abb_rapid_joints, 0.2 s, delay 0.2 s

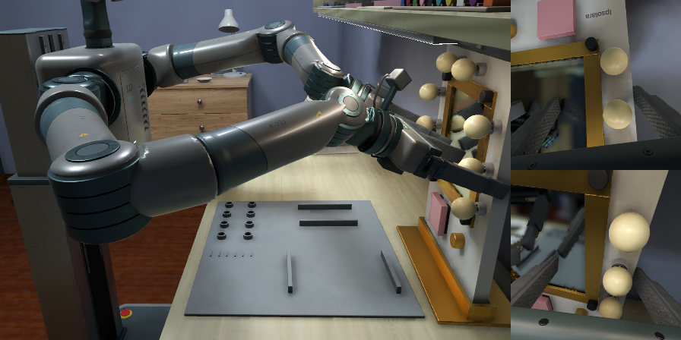R joints 85 66 -80 103 48 -40 -128, 801 -405 252, 90 15 -40, 12 -99 -10, 115. L joints 103 -4 -104 78 -144 62 96, 811 -213 254, 88 -24 -40, 23 97 -7, 114. Torso joints 620. Base. Camera 477 -1061 512, -5 93 -36, 100 4 -3
T_ROB_R: MoveAbsJ [85.4,65.7,-79.7,103.2,48.0,-40.3,-128.3], vmax, fine, tool0;
T_ROB_R: g_MoveTo 114.7;
T_ROB_L: MoveAbsJ [102.6,-4.5,-103.8,78.3,-144.1,62.0,95.8], vmax, fine, tool0;
T_ROB_L: g_MoveTo 114.4;
Set_torso [619.9];
Set_base [0.0,0.0,0.0];

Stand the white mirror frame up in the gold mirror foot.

T_ROB_R: MoveAbsJ [84.7,65.4,-79.8,103.5,48.4,-37.4,-129.3], vmax, fine, tool0;
T_ROB_R: g_MoveTo 111.6;
T_ROB_L: MoveAbsJ [101.8,-4.4,-103.8,78.7,-145.9,60.0,96.1], vmax, fine, tool0;
T_ROB_L: g_MoveTo 111.5;
Set_base [0.0,0.1,0.0];
